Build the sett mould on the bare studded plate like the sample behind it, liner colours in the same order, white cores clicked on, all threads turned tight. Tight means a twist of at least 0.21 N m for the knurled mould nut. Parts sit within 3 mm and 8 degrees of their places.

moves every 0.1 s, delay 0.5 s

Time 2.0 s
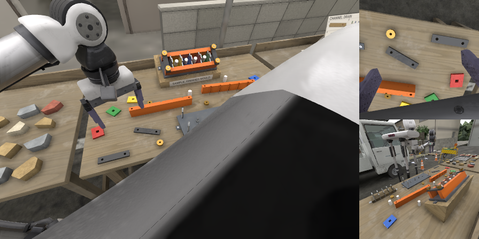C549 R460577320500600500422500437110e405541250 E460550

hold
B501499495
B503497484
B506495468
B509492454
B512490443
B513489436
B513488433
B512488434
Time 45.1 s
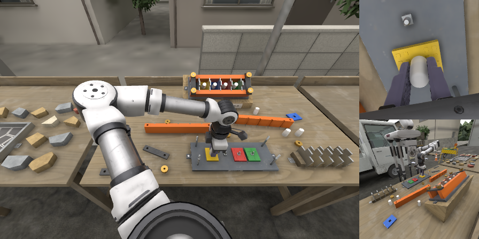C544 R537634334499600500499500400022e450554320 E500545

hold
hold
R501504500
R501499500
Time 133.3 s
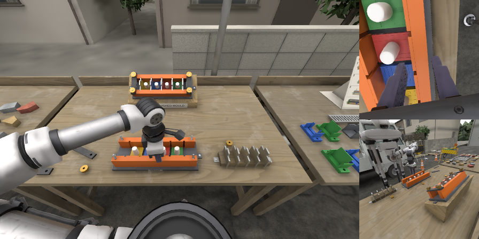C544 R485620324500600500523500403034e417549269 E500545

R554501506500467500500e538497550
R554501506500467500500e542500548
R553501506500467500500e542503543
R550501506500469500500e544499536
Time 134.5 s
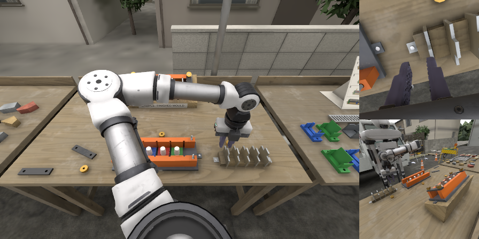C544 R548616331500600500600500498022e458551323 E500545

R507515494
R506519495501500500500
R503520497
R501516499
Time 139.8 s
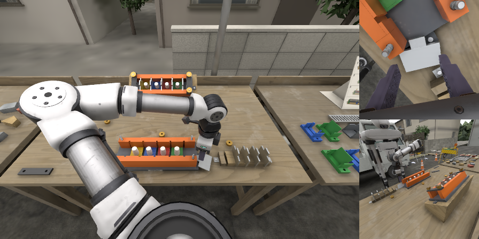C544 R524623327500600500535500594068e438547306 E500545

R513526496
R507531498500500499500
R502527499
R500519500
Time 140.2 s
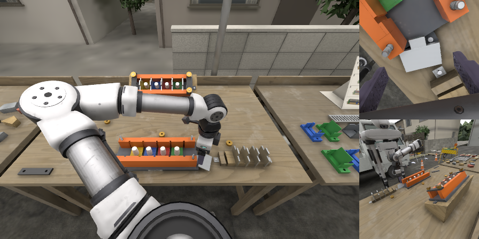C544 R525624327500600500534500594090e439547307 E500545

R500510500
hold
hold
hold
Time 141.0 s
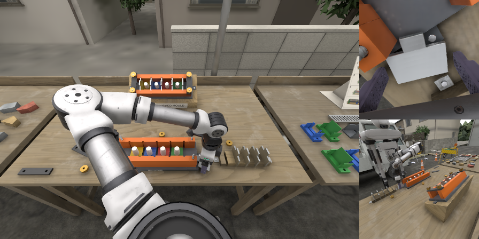C544 R529639326501600500534500594090e443553314 E500545

R500503500
hold
hold
hold
hold
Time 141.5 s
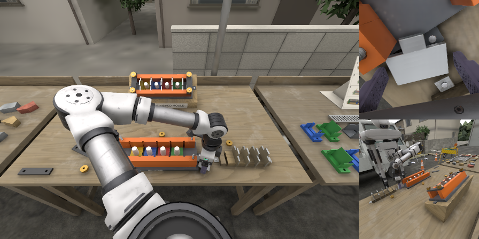C544 R529640326500600500535500594090e443554314 E500545

R500500500500500501472
hold
hold
hold
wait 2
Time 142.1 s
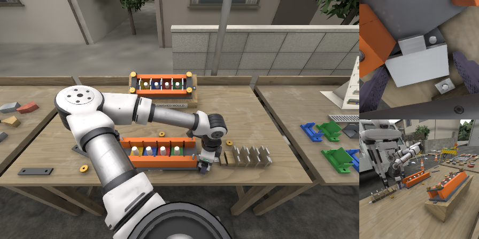C544 R529641326500600500534500594090e443554314 E500545

hold
hold
R500488500
R501478502499501499500
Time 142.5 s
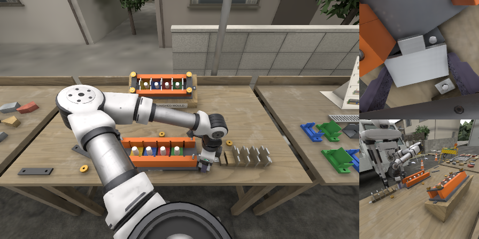C544 R529641326500600500534500594074e444554314 E500545

R504478512498506498500
R509484523498512496500
R513492532498515494500e503516508
R515498538498515494500e507521513
R516500540498515494500
R516501539498515494500
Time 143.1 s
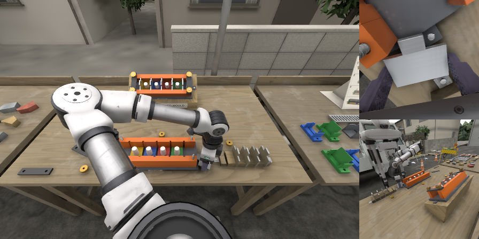C544 R529635327501600499536500593074e443552313 E500545

R514504535499515494500
R512509529500514493500
R507516517500512494500
R503520505500509496500
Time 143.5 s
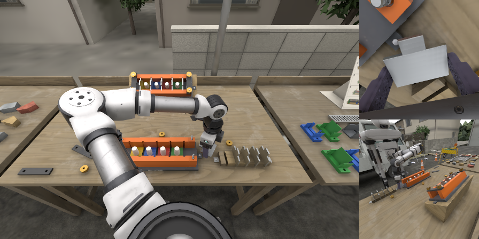C544 R535632341508600494555500583074e446559318 E500545

R501514499500505498500
hold
hold
hold
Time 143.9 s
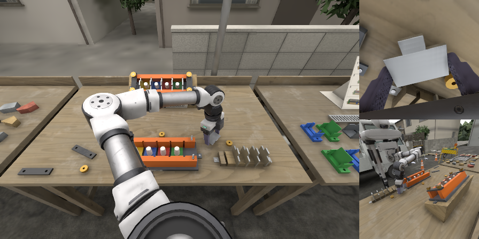C544 R541635355516598490572495569074e450568323 E500545

R500501500
R500503501501500499500
R500505501
R500500500500500500500
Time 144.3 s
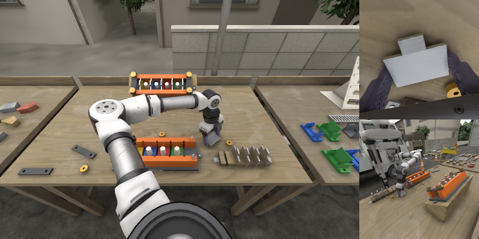C544 R542640355518598489576494564074e450571323 E500545

hold
hold
hold
hold
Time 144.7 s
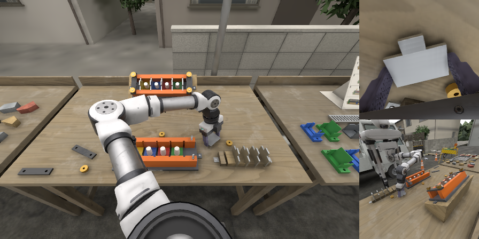C544 R542640356518598489576493564074e450571323 E500545

hold
R499500500500500500514
hold
hold
hold
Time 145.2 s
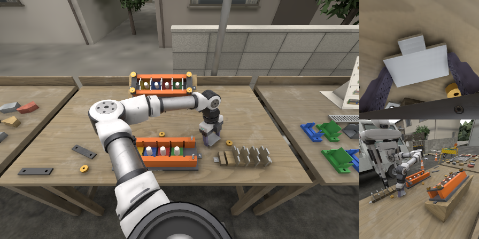C544 R542640355518598489576493564074e450571323 E500545

hold
hold
R500494500
R500488500
R500483500
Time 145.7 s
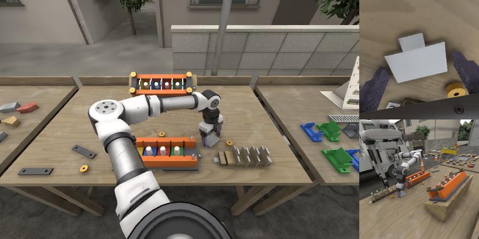C544 R541640355518598489576493564088e450571323 E500545

R500482500
R500488500
hold
hold
hold
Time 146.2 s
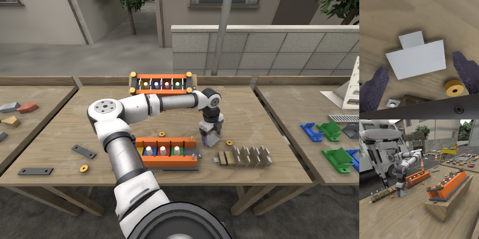C544 R541637355518598489576493564088e449569322 E500545

R500500500499507498504
R500500499497515496500
R500500499496518495500
R500500499496518495500
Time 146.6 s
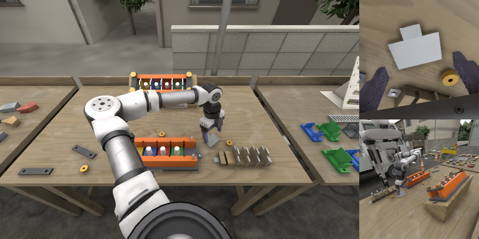C544 R541633355518598489576493564088e449567322 E500545

R500500500496518494500
R500500499497518494500
R499500499497517494500
R499499499497517494500
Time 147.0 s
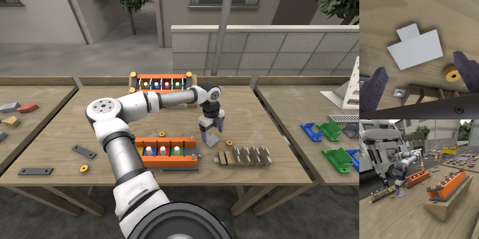C544 R541633355520596482586491550092e450570323 E500545

R500500499498517493500
R500500500498518493500
R499500500498517493500
R500500499499517493500
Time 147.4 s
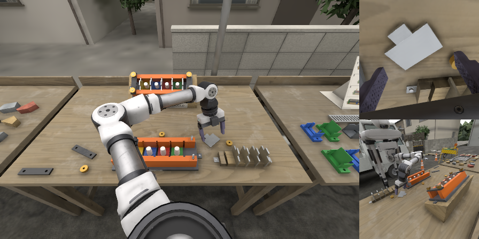C544 R541633355522593472595485526092e451575324 E500545

R499499500499517492500
R499499500499517492500
R500500500499517492500
R500500499500517491500
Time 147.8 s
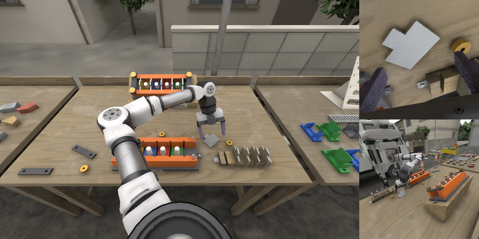C544 R541632355523590462597476501092e452580325 E500545

R499500499500516491500
R499499500500516491500
R500500501500516491500e506511502
R500500500501516490500
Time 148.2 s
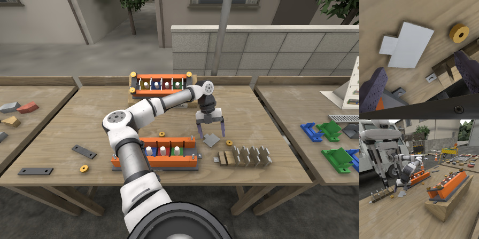C544 R541632355523587455590464477092e455584326 E500545

R499500500501516490500
R499499500501516490500
R500500501502515490500
R499500500502515489500e500495501
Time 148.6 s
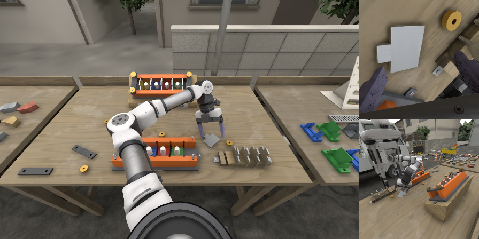C544 R540632354523583450576452456092e456588327 E500545

R499500500502515489500
R499500501502515489500
R500501501502515488500
R500501501503514488500e500500500
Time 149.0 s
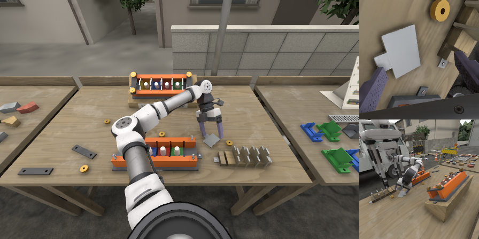C544 R540632355523581446556443439092e458592327 E500545

R500500500503514488500e498492500
R500500500503514488500
R500500501503513487500
R500500501504513487500
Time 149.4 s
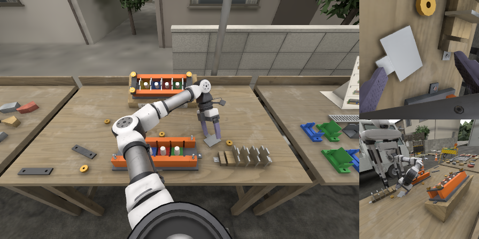C544 R540631355524579443530438427092e458592327 E500545

R500500501504513487500
R500500500504513487500e499502499
R500500501504512487500e497496499
R500499501504512487500
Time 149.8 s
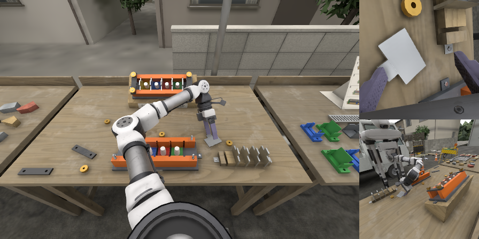C544 R540632355527577442502439421092e458592327 E500545

R500500501505512486500
R501500501505512486500
R501500501505511486500
R501499501505510486500
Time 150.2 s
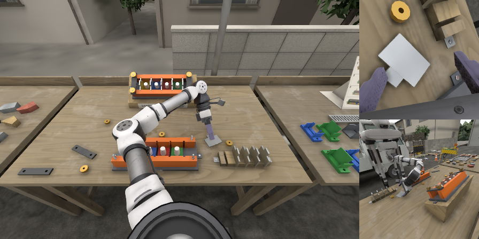C544 R540632355531575441475446419092e457593326 E500545

R500500500505510485500
R500499501506510485500
R500500501506510485500
R501499501506510485500
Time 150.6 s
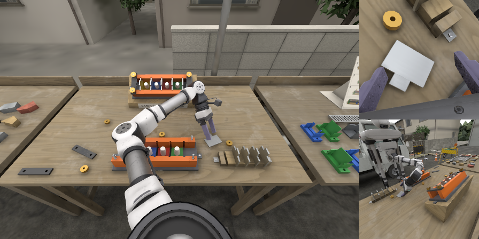C544 R540632356535572440451460423092e457597325 E500545

R501500501506509485500
R501499501506508486500
R500499500503505491500
R500500500501502497500
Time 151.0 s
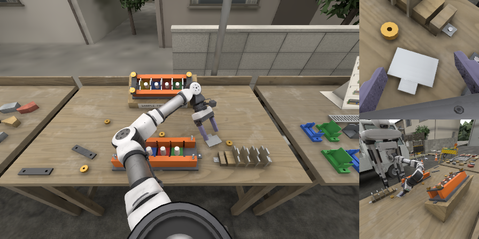C544 R540631356542568440432480429092e456602323 E500545

hold
hold
hold
Re495486502
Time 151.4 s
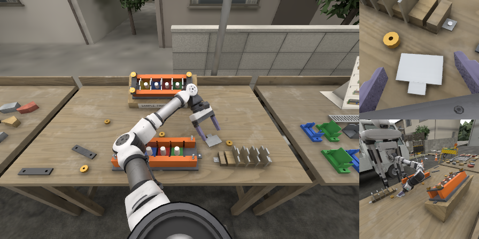C544 R540631357548564440423499437092e456607321 E500545

Re491474504
Re491469504
Re493468504
Re495467504
Re497470503
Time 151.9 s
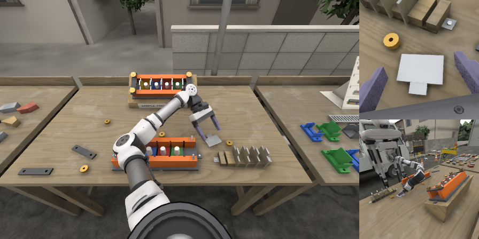C544 R540631357548564440422499437092e455605322 E500545

hold
hold
hold
hold
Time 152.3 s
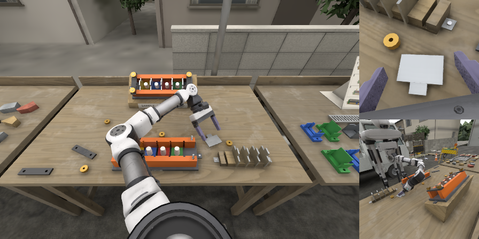C544 R540631357548564440422499437092e452591324 E500545

R501504499500505500500
R502509498500511500500
R503511498500513500500
R503511499500513499500
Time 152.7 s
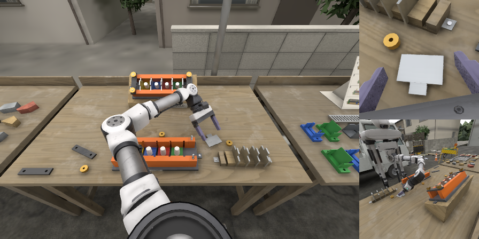C544 R540631357548564440423499437092e452587324 E500545

R503510499500512499500
R503509499500511500500
R502506499
hold
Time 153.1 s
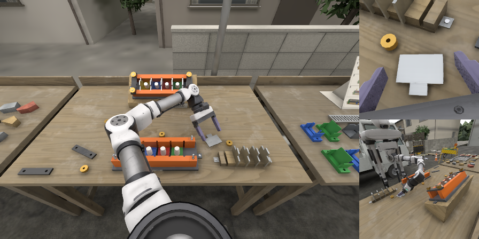C544 R541633356542564436416500445092e457588327 E500545

hold
hold
hold
R500501500500501500500
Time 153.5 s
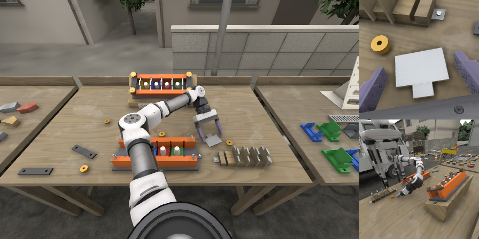C544 R542637356531564430408500460092e464590330 E500545

R500503500
R500505500
R500505500
R500504500
R500504500
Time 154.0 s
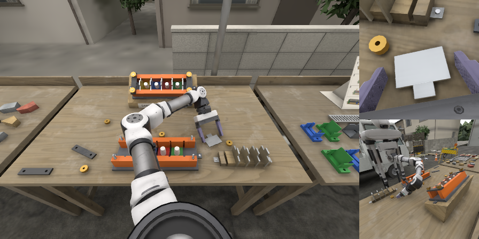C544 R542638356531564430408500460092e464590330 E500545

R500500500
hold
hold
hold
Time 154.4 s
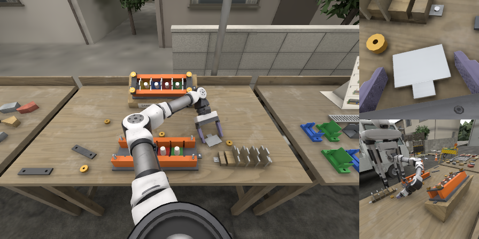C544 R542639356530564429408500461092e464591330 E500545

hold
hold
hold
R500500500500500501468
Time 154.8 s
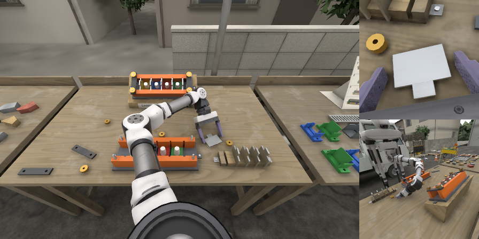C544 R542639356530564429408500461092e464591330 E500545

hold
R500500500500500500500
hold
hold
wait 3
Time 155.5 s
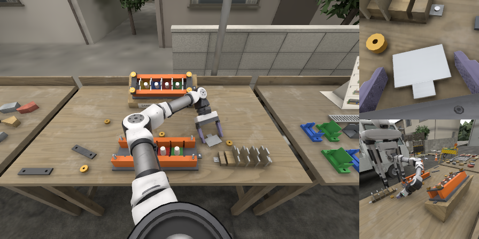C544 R542639356530564429408500461091e464590330 E500545

R500486500
R500473501500499501500
R499472501501496505500
R500480501501493509500
R500489501502491513500
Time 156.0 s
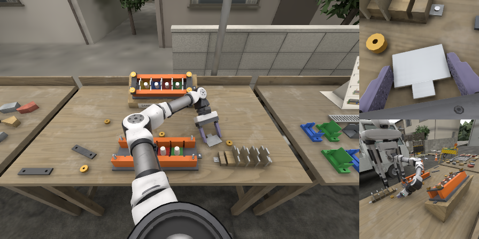C544 R542639356530564429408500461074e464590330 E500545

R500495500503490515500
R501497500504490515500
R501498500504490515500
R502500499505490516500
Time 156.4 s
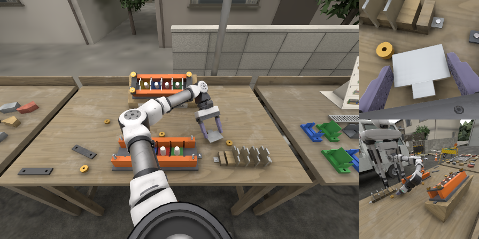C544 R542629356529567432411494455074e463584330 E500545

R502501499506490516500e504476500
R503500499507490515500
R503500499507491515500
R503500499507491515500
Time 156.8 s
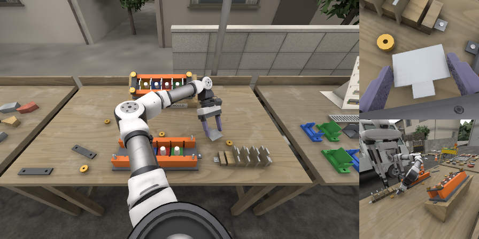C544 R543628356523577440422477442074e463575330 E500545

R503501499508491515500
R503500499509492515500
R502500498509493515500
R502500499509493515500
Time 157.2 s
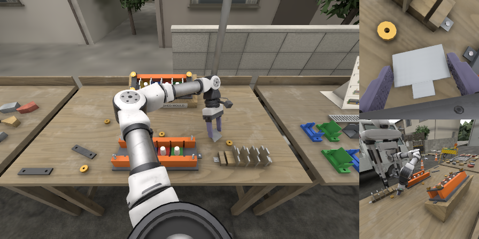C544 R544628355511586451438467428074e465565330 E500545

R502500499510493515500
R502499499511493515500
R501500499511494514500e517492502
R500500500511495514500
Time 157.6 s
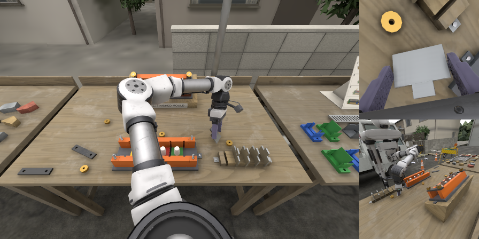C544 R545629355497593463456465417074e471556331 E500545

R500502501511496515500
R499501501511496515500e523494503
R499502501512496515500e519504505
R498503502512497515500
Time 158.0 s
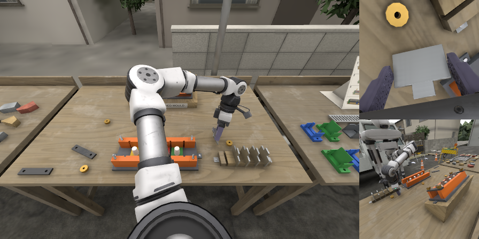C544 R546629354479595477472471408074e479550331 E500545

R497504502512498515500
R497503502512499515500
R497503502512499514500
R499501502508499508500
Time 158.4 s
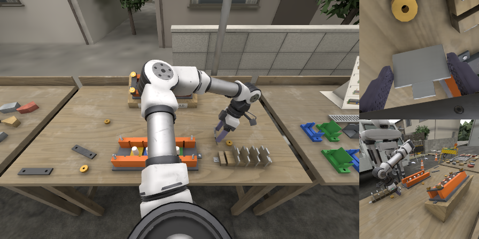C544 R545630355459591491484483403074e488548332 E500545

hold
hold
hold
R500500500
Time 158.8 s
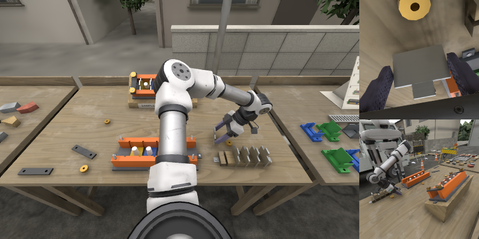C544 R544632356440580505488498401074e499547333 E500545

R500501500
R500502500499500501500
R500503500
R500504500
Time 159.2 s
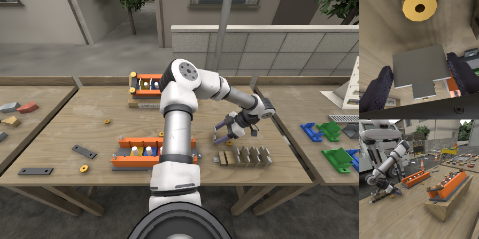C544 R544632356439579507489500401074e500547333 E500545

R500505500
R500505500
R500504499
R500504499
R500500500
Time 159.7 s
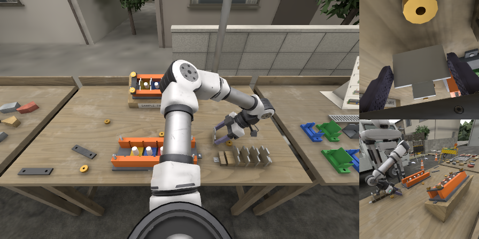C544 R544633356438578506489499401074e501548333 E500545

hold
hold
hold
hold
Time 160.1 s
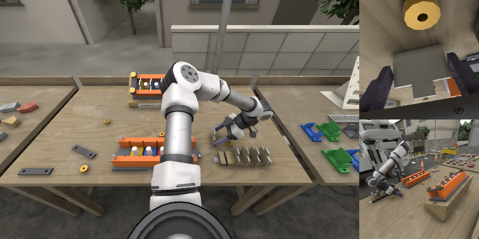C544 R544635356438578507489499401074e501549334 E500545

hold
R500500499500500500514
hold
hold
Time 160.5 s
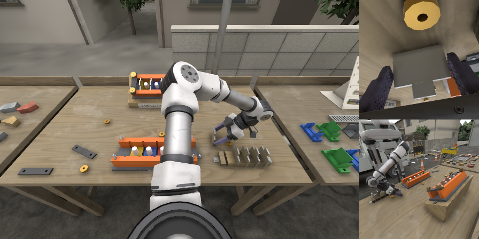C544 R544635356438578506489499401074e501549334 E500545

hold
hold
hold
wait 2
R502494500
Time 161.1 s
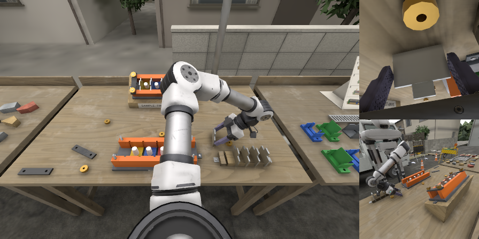C544 R544635356438578506489499401087e501549334 E500545

R505487500
R507482500
R507482500
R505488500
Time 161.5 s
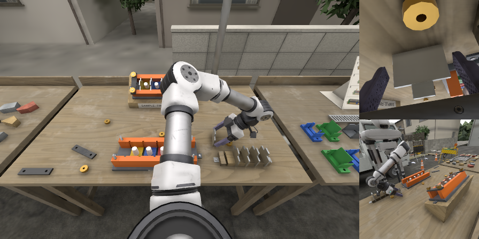C544 R544635356438578506489499401088e501549334 E500545

hold
R500500500
hold
hold
